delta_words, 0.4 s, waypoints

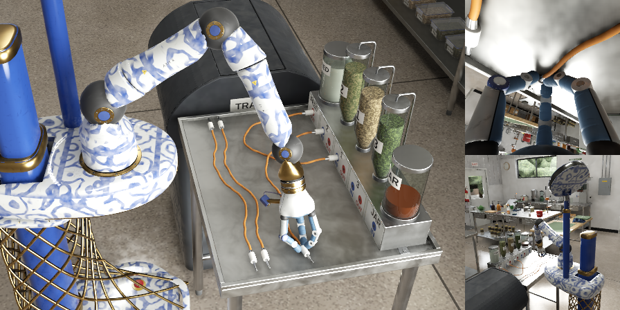R 193 1192 1101, 19 90 -39, 89 1 46, 6, tips 0 -14 145, 6 6 142, -4 9 143. Base. Camera 1205, 1 63 77, 100 -2 0

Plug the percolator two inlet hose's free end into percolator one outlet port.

R right 4 up 18 away 7 ccw 3 open 30t500534476i469479467m530476465 B500500500
